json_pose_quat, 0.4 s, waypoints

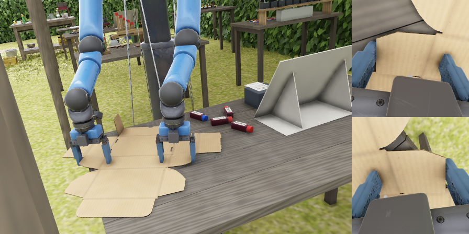R 600 -126 15, 0 3 -100, 1 -100 -3, 94. L 596 163 14, 0 -3 -100, 2 -100 3, 94. Base. Camera 1475 331 536, -91 -16 -39, -13 99 -11
{"right": {"position": [0.600, -0.126, 0.015], "rotation": [0.017, -1.000, -0.007, -0.001], "gripper": 0.094}, "left": {"position": [0.596, 0.163, 0.014], "rotation": [0.014, 1.000, 0.009, 0.001], "gripper": 0.094}, "base": [0.000, 0.000, 0.000]}

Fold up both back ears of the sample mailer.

{"right": {"position": [0.600, -0.122, 0.025], "rotation": [0.068, -0.998, -0.006, 0.002]}, "left": {"position": [0.596, 0.159, 0.025], "rotation": [0.068, 0.998, 0.010, 0.002]}}
